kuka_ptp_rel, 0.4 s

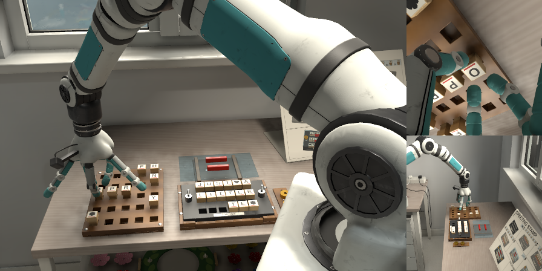R joints 22 59 76 0 45 39, 650 -239 788, -1 0 -100, 48 -88 -1, 32, tips 0 -24 147, 108 -35 134, 14 19 146, -14 19 147, -111 -36 131. Torso joints 682. Base. Camera 99 367 1350, 35 -80 -48, -92 -40 -1

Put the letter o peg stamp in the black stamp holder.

PTP_REL {A1 -0.03, A2 0.74, A3 -0.25, A4 0.00, A5 -0.49, A6 0.02}
GRIP(32.1)
